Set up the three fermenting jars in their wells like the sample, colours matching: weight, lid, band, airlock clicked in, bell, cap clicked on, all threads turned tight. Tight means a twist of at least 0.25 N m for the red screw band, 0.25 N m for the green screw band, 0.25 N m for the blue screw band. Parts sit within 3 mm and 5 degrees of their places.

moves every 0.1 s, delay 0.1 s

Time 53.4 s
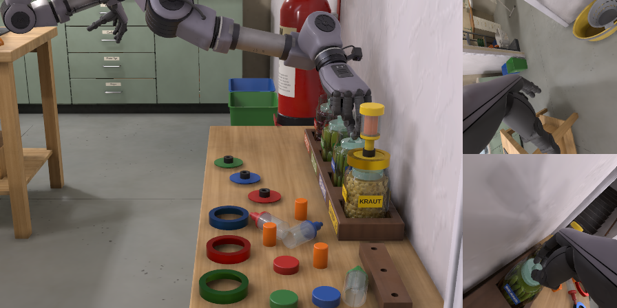C519 R561593554507598484534483408011t515533624i522559625m505560626r488543555l472540551e468539592 L393581799435573519436461433096t515512623i526395624m505394625r484394622l460398603e342558737

R499498501t500498500i500500499m500500499
R499488501t500496500i500502500m500502500
R496478500500501500500t500491500i501508500m500508499r500499503l500499502
R478478494501502501500t500488500i501512500m500512499r500497506l500499504
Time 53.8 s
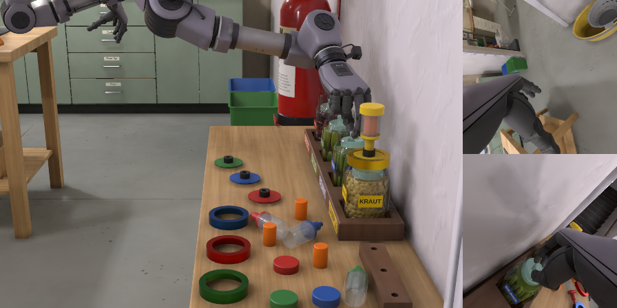C519 R561592554507598484534483408015t515531624i522561625m505561625r488543555l472540551e467539591 L393581799435573519436461433096t515512623i526395624m505394625r484394622l460398603e342558737

R456489490501503502500i501511500m500510500r500497506l500499504
R444510490502502504500t500495500r500498506l500499505
R444529492504501504500t500499501r500500505l500499504
R446541493505500504500l500499504
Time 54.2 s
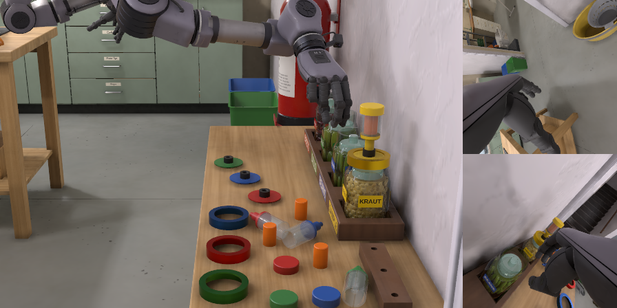C519 R546587551504599485532484406038t515520624i523573625m505573625r489540562l473538556e454536574 L393582799435574519436461433096t515512623i526395624m505394625r484394622l460398603e342558737

R448545493506499503500r500500502
R455543495507499502500
R462540495508499502500
R474531497507499501500
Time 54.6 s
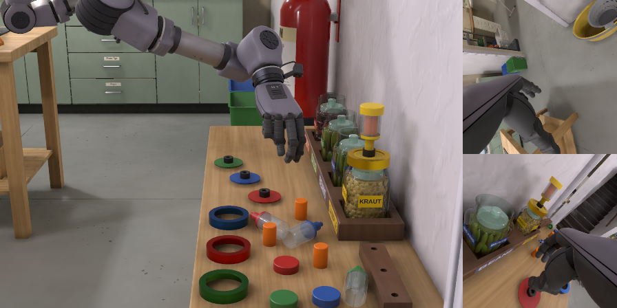C519 R527603549501600491533491406038t515520625i523573625m505573625r489540566l473538559e439533564 L393581799435574519436461433096t515512623i526395624m505394625r484394622l460398603e342558737

R484521498505499500500
R493510499
hold
hold
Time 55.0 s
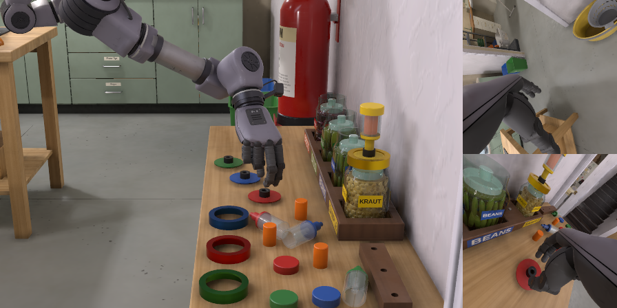C519 R517614548500600500534500406038t515520625i523573625m505573625r489540566l473538559e433533562 L393581799435573519436461433096t515512623i526395624m505394625r484394622l460398603e342558737

hold
hold
R500510500t500505500i500497500m500497500
R500519500t500508500i499494500m500493500
R499520501t500511500i499491500m500490500
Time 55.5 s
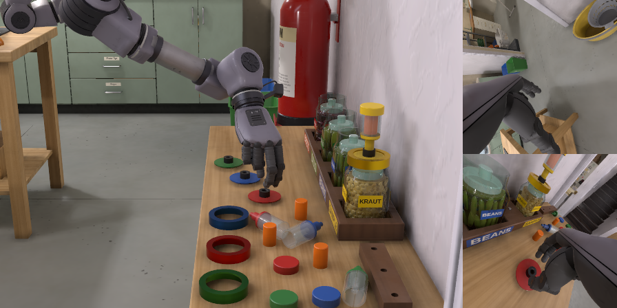C519 R517615548500600500534500406038t515521625i523573625m505573625r489540566l473538559e433534563 L393581799435573519436461433096t515512623i526395624m505394625r484394622l460398603e342558737

R500511501t500505500i499490500m500489500
R500504500t500505500i500496500m500495500
Rt500504500i500496500m500496500
Rt501510497i500497499m500496498
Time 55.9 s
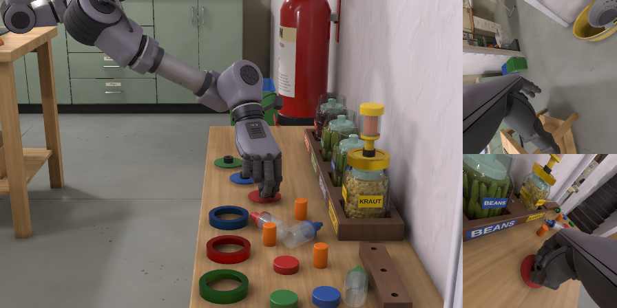C519 R517621548500600500534500406018t515530625i522563625m505562626r489540566l473538559e433539568 L393581799435573519436461433096t515512623i526395624m505394625r484394622l460398603e342558737

Rt503526489i499488496m500487494r500500498l500500498
Rt505538480i499482492m500481489r500500497
R500498500t503532484i499485494m500482491l500500497
R501489500t502525490i499487496m500484493r500500497
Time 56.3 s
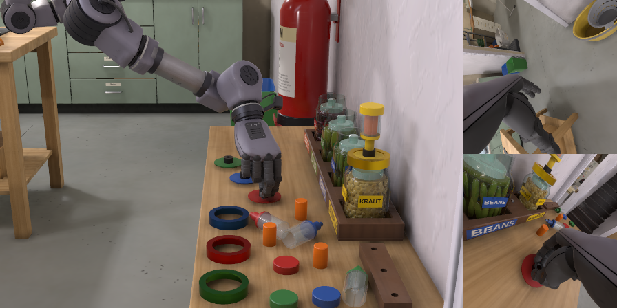C519 R517621548500600500534500406012t516535624i522561625m505562625r489540564l473538558e433539568 L393581799435573519436461433096t515512623i526395624m505394625r484394622l460398603e342558737

R502477503t501520492i499490497m500486494r500500497l500500498
R509468517500499500500t501519493i499491497m500487494l500500498
R516464535500498500500t501519493r500500497l500500498
R522466549500497500500l500500498
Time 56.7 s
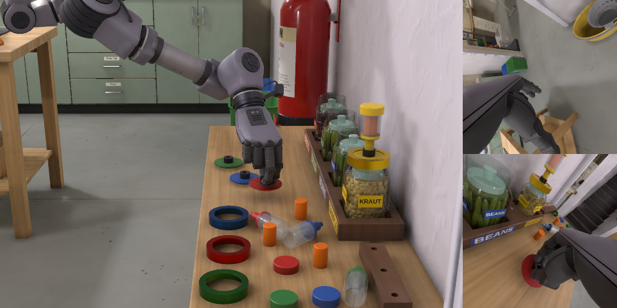C519 R518613551500600500535500406012t515534624i522561625m505562625r489540561l473538555e434534563 L393582799435573519436461433096t515512623i526395624m505394625r484394622l460398603e342558737

R524469554500497500500t502520492r500501497l500501498
R525472556500497501500t502521492l500501498
R526472557500497501500
R527472557500497500500t502522492i499490497m500486494r500501499l500501498
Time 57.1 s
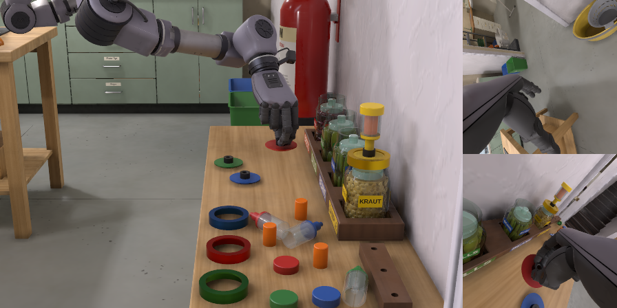C519 R528600572500600499538499408012t515534624i522560625m505562625r488541557l473538553e439540572 L393581799435573519436461433096t515512623i526395624m505394625r484394622l460398603e342558737

R527473557500497500500t502520492i499491497m500487494
R529475556500497500500t502523491i499490496m500486493r500501499l500501499
R531477555501496500500t501519493i499492497m500488495r500501499l500501499
R534481553501496500500t501515495i500494498m500490496r500501499
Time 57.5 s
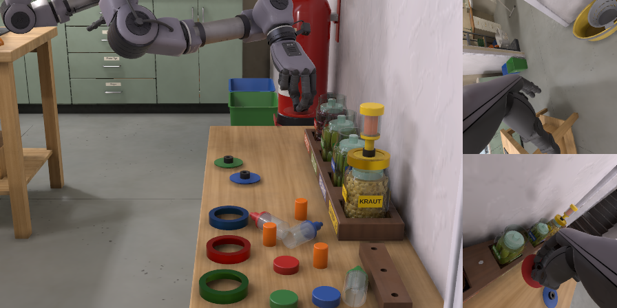C519 R537589593500600499542500409012t515534624i522560625m505561625r488542557l472539551e450551596 L393581799435573519436461433096t515512623i526395624m505394625r484394622l460398603e342558737

R537486551500496500500
R536495548500496499500t501516495m500489495
R530503539500497499500t501518494i499492498m500488495
R522507529500498500500t502521492i499491497m500487494
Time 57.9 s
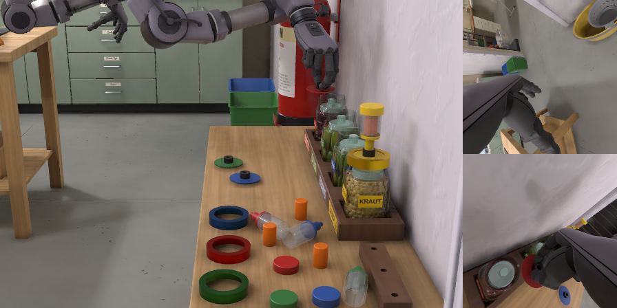C519 R554582617500600500548500412013t515533624i522560625m505562625r488543556l472540550e463550620 L393581799435573520436461433096t515512623i526395624m505394625r484394622l460398603e342558737

R515507519500498500500t502524491i499490497m500486494
R507505508t502523492
Rt501515495i500495498m500490496
Rt501514496
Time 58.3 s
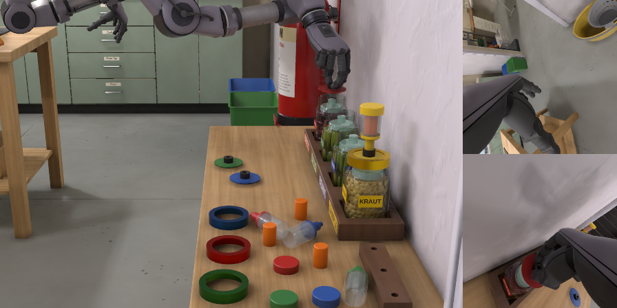C519 R561585626500600500550500413012t515533624i522560625m505561625r488543556l472540550e469546630 L393581799435573519436461433096t515512623i526395624m505394625r484394622l460398603e342558737

Rt501513496i500496498m500491496
Rt501512496
R500500500
R501502500498500500500t501514496i500495499
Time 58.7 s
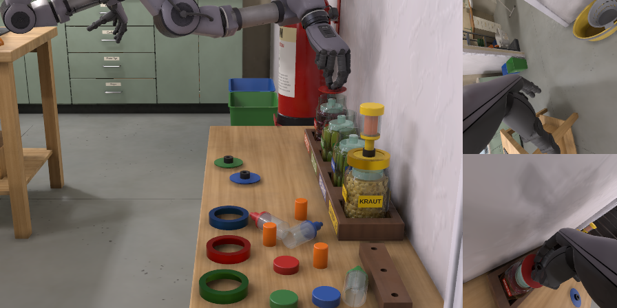C519 R561585626500600500550500413013t515533624i522560624m505561625r488543556l472540550e468547630 L393581799435573519436461433096t515512623i526395624m505394625r484394622l460398603e342558737

R501506502495500501500t501517494i500494498m500490495
R501509503494500502500t502518494i499493498m500489495
R500510502
R500508500
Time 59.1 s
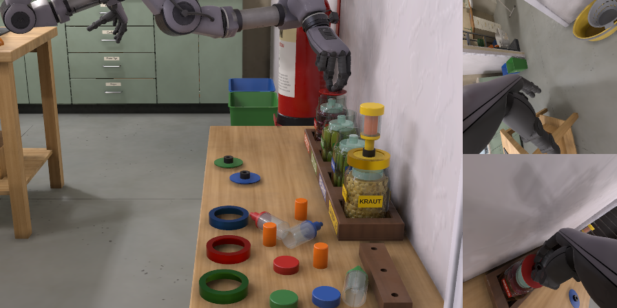C519 R561587627498600495550496413013t515533624i522560624m505561625r488543556l472540550e469546633 L393581799435573519436461433096t515512623i526395624m505394625r484394622l460398603e342558737

hold
hold
Rt501517494
Ri500494498
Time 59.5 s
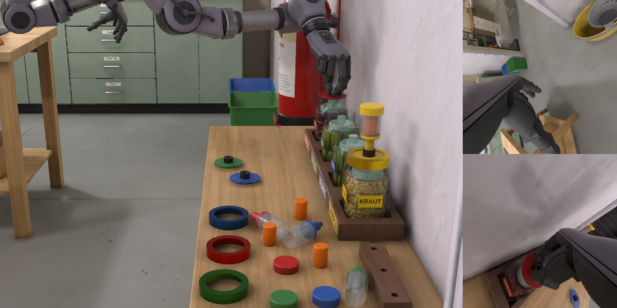C519 R561589627498600494550496413013t515533624i522560625m505561625r488543556l472540550e469546633 L393581799435573519436461433096t515512623i526395624m505394625r484394622l460398603e342558737

R500501500t500509498i500497499m500494498
Rt501500500i500499500m500499500
R500501500500499500500t500499500i500501500m500501500
Rt500499500
Rt500499500i500501500m500501499
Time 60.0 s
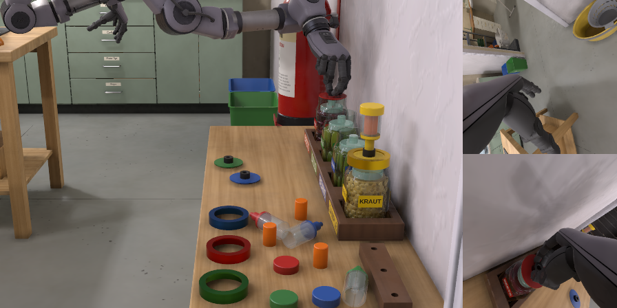C519 R561589627498600494550496414015t515532624i522561625m505563626r488543556l472540550e469546633 L393581799435573519436461433096t515512623i526395624m505394625r484394622l460398603e342558737

R500500500i500501500
Rt500494500i500505500m500505500
Rt500489500i501509500m500508500r500498505l500499504
R497494499t500486500i501510500m500509500r500497506l501497505
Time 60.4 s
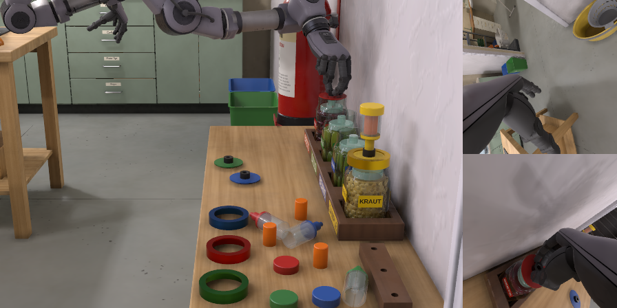C519 R561589627498600494551496414019t515530624i522563625m505565625r488543556l472540550e469546633 L393581799435573519436461433096t515512623i526395624m505394625r484394622l460398603e342558737

R494483497499501499500t500488500r500498508l501498506
R481484489499502498500t500496500r500499506l500499505
R460496478500502497500t500502500l500500504
R444513472r500500502
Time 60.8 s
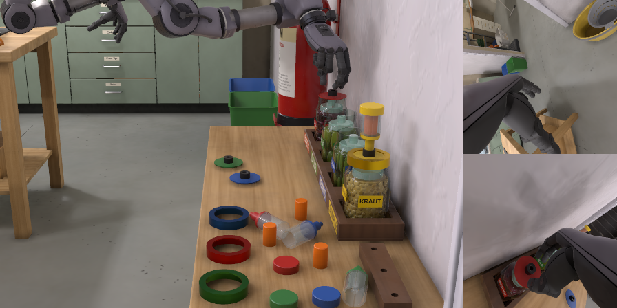C519 R558584625500600493549494413041t515517624i523573625m505573625r489540564l473538557e466548630 L393581799435574519436461433096t515512623i526395624m505394625r484394622l460398603e342558737

R439524471500501499500
R441529474
R442531475501500501500
R442532475
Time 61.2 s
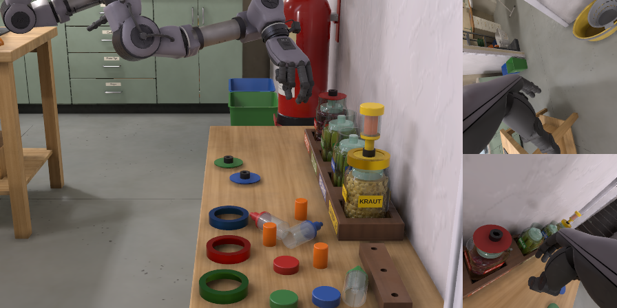C519 R534592613502600494548493413038t515520624i523573625m505573625r489540566l473538559e444558614 L393581799435574519436461433096t515512623i526395624m505394625r484394622l460398603e342558737

R442533475502499501500
R446533478503499501500
R453530480503499501500
R463526484503500501500
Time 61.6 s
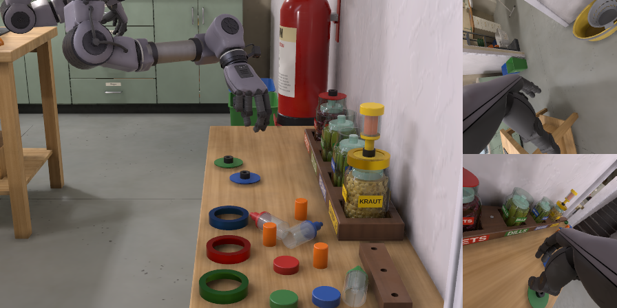C519 R513604604501600496549496413038t515520624i523573625m505573625r489540566l473538559e420558598 L393581799435573519436461433096t515512623i526395624m505394625r484394622l460398603e342558737

R475520490503500501500
R486513494
hold
hold
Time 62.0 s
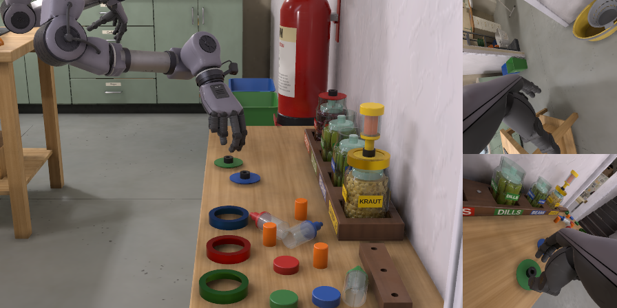C519 R499614599500600500550500413038t515520624i523573625m505573625r489540566l473538559e410555591 L393581799435573519436461433096t515512623i526395624m505394625r484394622l460398603e342558737

hold
hold
R500511500t500503500i500498500m500497500
R501520500t500506500i499494500m500493500
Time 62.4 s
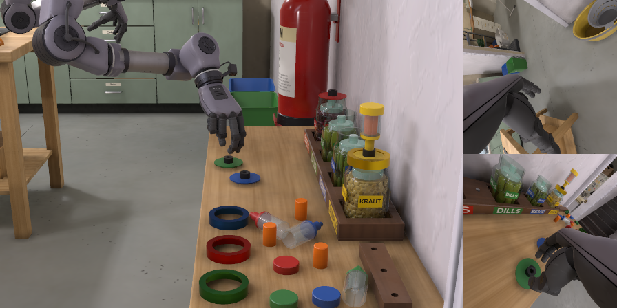C519 R498614598500600500550500413038t515520624i523573625m505573625r489540566l473538559e410555591 L393581799435573519436461433096t515512623i526395624m505394625r484394622l460398603e342558737

R500519500t500509500i499491500m500490500
R500511500t500511500i499490500m500489500
R500505500i500496500m500495500
Rt500503500i500496500m500496500
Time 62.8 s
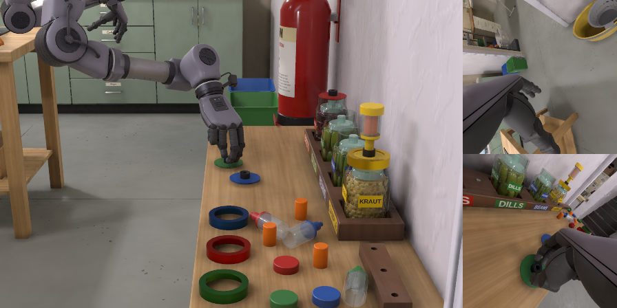C519 R498621598500600500550500413024t515527624i522566625m505565625r489540566l473538559e410556594 L393581799435573519436461433096t515512623i526395624m505394625r484394622l460398603e342558737

Rt501507498i500497499m500495498
Rt503525489i499487495m500486493r500500498l500500498
Rt506540478i498480491m500479488r500500497
R500498500l500500497
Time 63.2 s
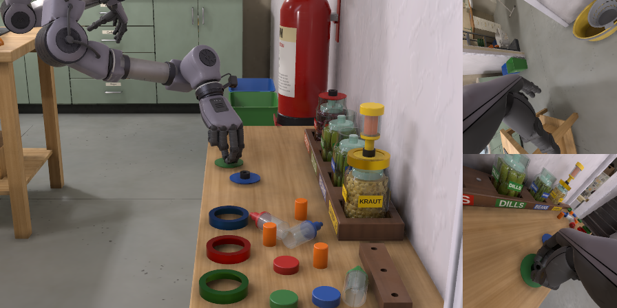C519 R499621598500600500550500413014t515533624i522561625m505561625r489540565l473538559e410556594 L393581799435573519436461433096t515512623i526395624m505394625r484394622l460398603e342558737

R500487499t505539479i498479492m500478489r500500497
R504475499t505537480m500478489r500500497l500500498
R518463497t504534482i498480492m500479489l500500498
R535455496t504529486i499484493m500483491r500500497l500500498
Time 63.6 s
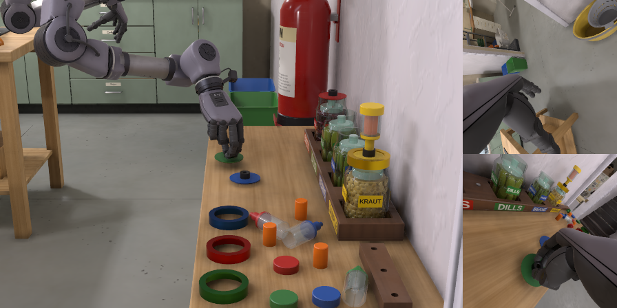C519 R498618598500600500550500413011t515535623i522562625m505561625r489540562l473538556e410555592 L393581799435573519436461433096t515512623i526395624m505394625r484394622l460398603e342558737

R549454495t503524490i499487495m500485493l500501498
R555456495t503520492i499489496m500487494r500501497l500501498
R558458494t503518493m500488494l500501498
R559461492t503517494i499490497l500501498
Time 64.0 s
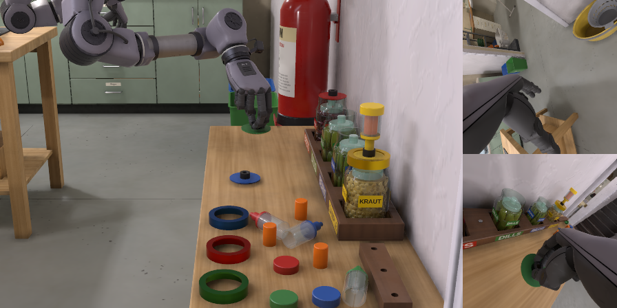C519 R517598596500600500550500413012t515534623i522561625m505561625r489540558l473538553e428552586 L393581799435574519436461433096t515512623i526395624m505394625r484394622l460398603e342558737

R560466491t502517494m500489495r500501499
R562471491t502521492i499489496m500488494l500501499
R559484491t502523491i499488496m500487494r500501499l500501499
R553497491t503525490i499487495r500501499
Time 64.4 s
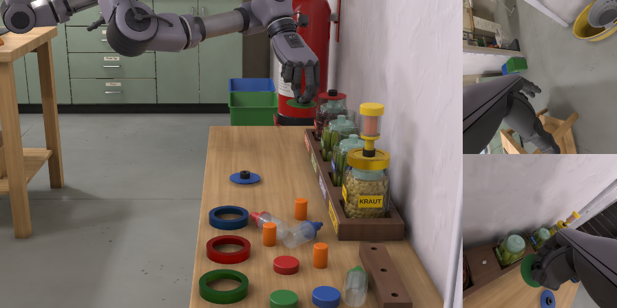C519 R539585593500600500550500413013t515533623i522561625m505560625r488542557l472539551e451547590 L393581799435574519436461433096t515512623i526395624m505394625r484394622l460398603e342558737

R539507494t503526489m500486493
R526509496
R511508499i499487495
R503504500m500485493
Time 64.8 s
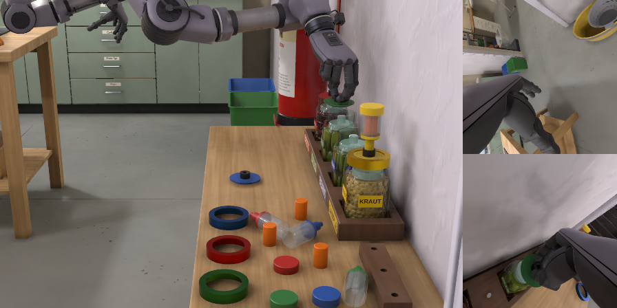C519 R559584590499600500549501413012t515533623i522561625m505560625r488543556l472540550e466544600 L393581799435574519436461433096t515512623i526395624m505394625r484394622l460398603e342558737

hold
hold
R499505501498500499500t503525490m500486493
R499509502496500499500
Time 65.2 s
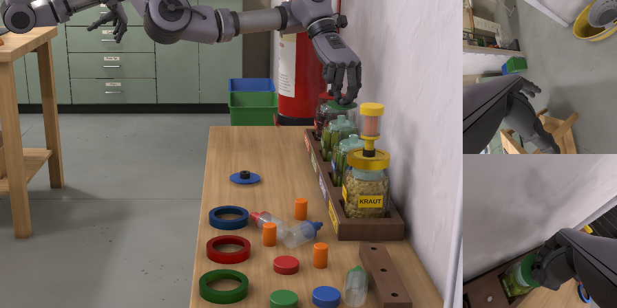C519 R560585590500600500550500413012t515533623i522561625m505560625r488543556l472540550e466544601 L393581799435573519436461433096t515512623i526395624m505394625r484394622l460398603e342558737

R499512502497500499500
R500509501t503523491i499488496m500487494
R500506499
hold
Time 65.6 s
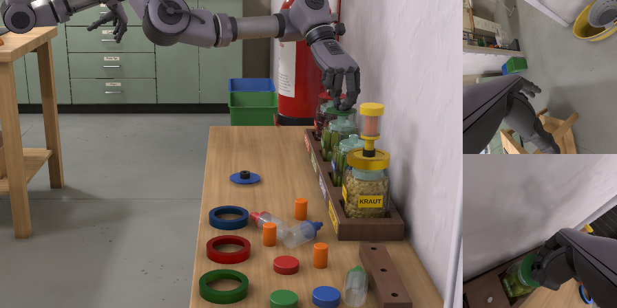C519 R560589590501600496550496413012t515533623i522561625m505560625r488543556l472540550e465545603 L393581799435573519436461433096t515512623i526395624m505394625r484394622l460398603e342558737

hold
Rt503522492i499488496
Rt502517495i499491497m500490496
Rt501506499i500497499m500497499
Rt500499500i500501500m500501500
hold
Ri500501500
Rt500499500m500500499
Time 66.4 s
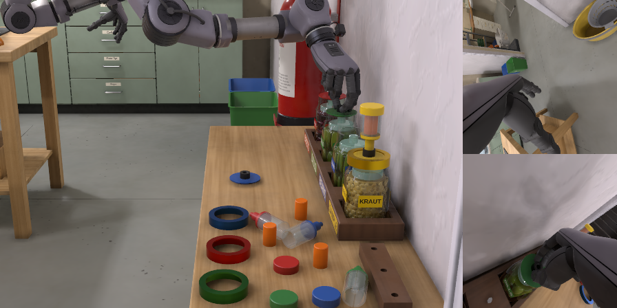C519 R560589590501600496550496413016t514532624i522563625m505563626r488543556l472540550e465545603 L393581799435573519436461433096t515512623i526395624m505394625r484394622l460398603e342558737

Rt500497500i500503500m500502500
Rt500492500i501507500m500508500r500499503l500499503
R499499500t501487501i501511500m500512500r500499505l500499504
R498490500499500500500t501486501i501508500m500509500r500499505l500499504
R493482497t501489501i500504500m500504500r500499506l500499505
